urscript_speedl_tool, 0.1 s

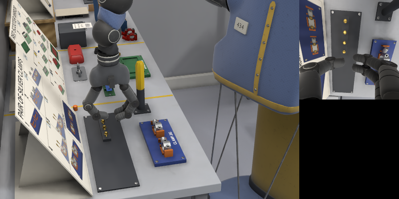R -122 733 1202, 0 100 0, 98 0 21, 18, tips 0 -22 159, 15 18 160, -15 19 160. Base. Camera 813, -1 49 87, 100 2 0

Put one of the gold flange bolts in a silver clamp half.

speedl(in_tool([-0.004, -0.037, 0.002, 0.00, 0.00, 0.00]), a=5)
rq_move(228)
set_thumb([0.000, 0.000, 0.000])
set_index([0.000, 0.000, 0.000])
set_middle([0.000, 0.000, 0.000])
set_base([0.000, 0.000, 0.00])
